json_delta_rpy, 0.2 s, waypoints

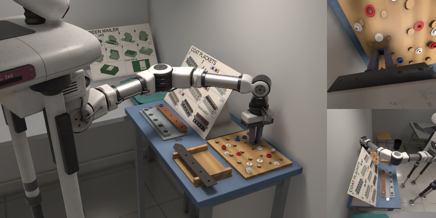R 783 -355 26, 0 -1 -100, -90 43 -1, 16. Camera -254 -898 741, 63 63 -46, 70 -71 -1

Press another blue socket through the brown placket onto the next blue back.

{"arm": {"position": {"x": -0.1, "y": 0.5, "z": 10.0}, "grip": 0.00}}
